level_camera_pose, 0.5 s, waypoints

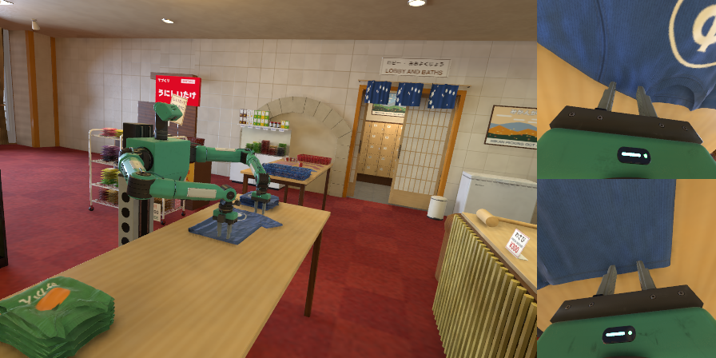R -159 567 1333, 0 100 0, 93 0 -36, 38. L 1 566 1741, 0 100 1, -93 0 37, 38. Base. Camera 593, 2 20 98, 100 -10 0
R460642583500600500593500464038 L500642685500600501407500537038 B500500500

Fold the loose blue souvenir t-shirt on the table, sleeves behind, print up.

R460645583500600500593500464038 L500645685
